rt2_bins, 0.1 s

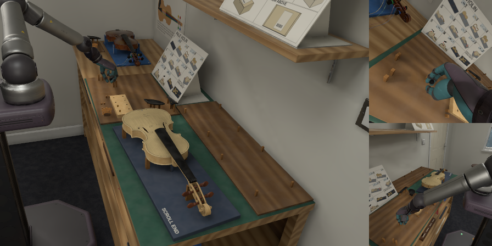R 444 402 53, 0 0 -100, 100 2 0, 5, tips 15 41 123, 24 60 125, 7 60 125, -10 43 57, -21 41 52. Base. Camera 150 -1195 775, 37 77 -52, 92 -39 8

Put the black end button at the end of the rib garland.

0 128 127 128 128 128 142 245 128 128 128 128 128 128 128 128 128 128 128 128 128 128 128 128 128 128
